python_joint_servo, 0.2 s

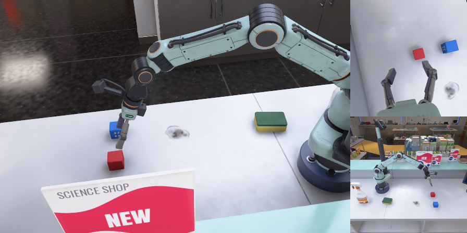R joints -44 51 -18 69 -22 34 7, 452 348 161, 29 29 -91, 71 -71 0, 64. Camera -36 697 721, 49 -57 -66, -79 -61 -5
arm.servo_j([-0.767, 0.895, -0.318, 1.210, -0.383, 0.592, 0.121])
arm.gripper.move(0.064)

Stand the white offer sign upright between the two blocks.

arm.servo_j([-0.885, 0.743, -0.353, 1.332, -0.340, 0.562, 0.154])
